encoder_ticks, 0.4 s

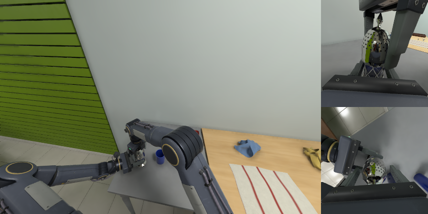R joints -50 63 -11 66 -5 66 167, 450 171 107, 0 0 -100, 87 -50 0, 90. L joints 65 57 37 117 63 38 14, 452 168 57, 53 -83 -17, -85 -53 0, 57. Torso joints 485. Camera 61 9 719, 83 6 -56, 8 -100 0
1478,2764,1926,2800,1988,2794,3943,90,2785,2695,2464,3376,2764,2480,2209,57,485

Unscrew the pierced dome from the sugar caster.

1473,2764,1915,2804,1999,2790,3937,85,2786,2694,2464,3377,2764,2479,2207,53,484
